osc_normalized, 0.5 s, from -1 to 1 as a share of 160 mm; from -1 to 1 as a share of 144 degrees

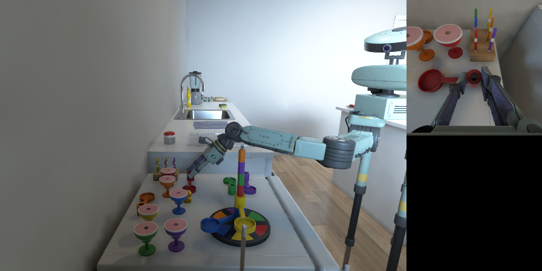R 955 58 884, 71 -2 -70, -2 -100 0, 28. Base. Camera 920 1034 1292, -1 -97 -25, -100 1 0

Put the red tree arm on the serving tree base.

[-0.001, 0.002, 0.235, 0.000, 0.000, 0.000, 0.69, 0.000, 0.000, 0.000]
